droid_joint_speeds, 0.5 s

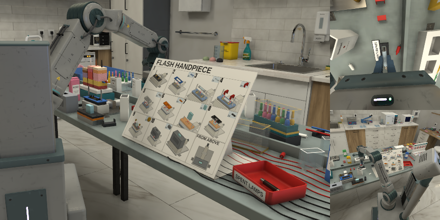R joints 52 33 -8 79 5 69 -81, 374 -481 77, 0 1 -100, 35 -94 0, 11. Torso joints 401. Base. Camera -893 -51 384, 91 -34 -25, -34 -94 2

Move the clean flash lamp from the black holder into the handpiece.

[-0.25, -0.21, 0.04, -0.05, -0.05, 0.27, 0.28, 0.93, 0.000, 0.000, 0.000, 0.000]
